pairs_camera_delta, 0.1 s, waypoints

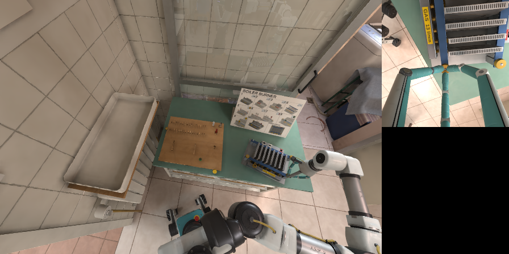R 607 292 879, 1 51 86, 90 -38 22, 7, tips 0 -10 200, 9 5 200, -9 5 200. Base. Camera 992, -1 -50 -86

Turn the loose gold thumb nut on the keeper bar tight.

position x=+0 y=+0 z=-1 rotation rx=-0.2 ry=-15.7 rz=-26.7 grip=-1 thumb thumb_x=+0 thumb_y=+0 thumb_z=+0 index index_x=+0 index_y=+0 index_z=+0 middle middle_x=+0 middle_y=+0 middle_z=+0 | base forward=+0 left=+0 turn_left=+0.0
